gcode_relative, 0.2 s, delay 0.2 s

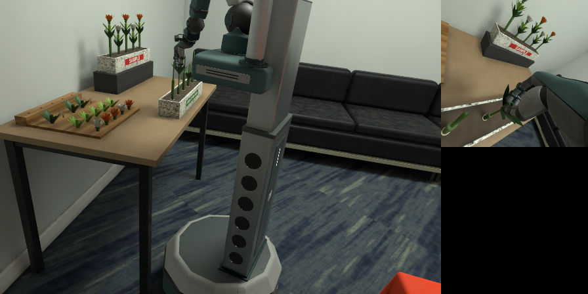R 451 -255 983, 1 -3 -100, 83 -55 2, 5, tips 16 35 124, 24 55 125, 6 56 125. Base. Camera -341 1052 1281, 34 -84 -43, -90 -42 11

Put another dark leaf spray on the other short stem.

G91 G1 X0.0 Y0.1 Z-15.6 A0.0 B0.0 C0.0 S15.3
M100 (thumb) -0.2 -5.1 0.4
M100 (index) 0.1 5.2 0.2
M100 (middle) 0.1 4.7 0.4
